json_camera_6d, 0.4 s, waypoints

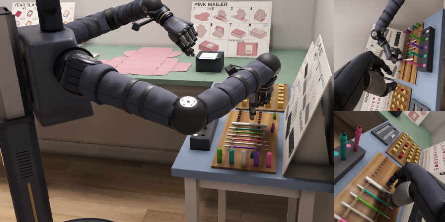R 274 9 1340, -4 91 40, 14 -39 91, 7, tips 15 31 124, 15 63 126, 7 44 74, -10 40 66, -21 39 59. L 79 -204 1448, 52 78 33, -40 -12 91, 9, tips 15 -30 124, 15 -63 125, 6 -44 74, -10 -40 66, -21 -39 60. Base. Camera 615, -5 -92 -39
{"right": {"position": [0.274, 0.009, 1.340], "rotation": [-0.989, -0.096, 0.115, 0.144, -0.393, 0.908], "gripper": 0.007, "thumb": [0.015, 0.031, 0.124], "index": [0.015, 0.063, 0.126], "middle": [0.007, 0.044, 0.074], "ring": [-0.010, 0.040, 0.066], "little": [-0.021, 0.039, 0.059]}, "left": {"position": [0.079, -0.204, 1.448], "rotation": [-0.751, 0.609, -0.253, -0.401, -0.117, 0.909], "gripper": 0.009, "thumb": [0.015, -0.030, 0.124], "index": [0.015, -0.063, 0.125], "middle": [0.006, -0.044, 0.074], "ring": [-0.010, -0.040, 0.066], "little": [-0.021, -0.039, 0.060]}, "base": [0.000, 0.000, 0.000]}

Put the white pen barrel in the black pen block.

{"right": {"position": [0.286, 0.020, 1.355], "rotation": [-0.931, -0.345, 0.123, 0.261, -0.391, 0.882], "gripper": 0.007, "thumb": [0.015, 0.032, 0.124], "index": [0.015, 0.062, 0.126], "middle": [0.006, 0.043, 0.073], "ring": [-0.010, 0.040, 0.066], "little": [-0.021, 0.039, 0.059]}, "left": {"position": [0.079, -0.204, 1.448], "rotation": [-0.751, 0.609, -0.254, -0.401, -0.116, 0.909], "gripper": 0.009, "thumb": [0.015, -0.029, 0.124], "index": [0.015, -0.064, 0.125], "middle": [0.006, -0.044, 0.074], "ring": [-0.010, -0.040, 0.065], "little": [-0.021, -0.039, 0.059]}, "base": [0.000, 0.000, 0.000]}
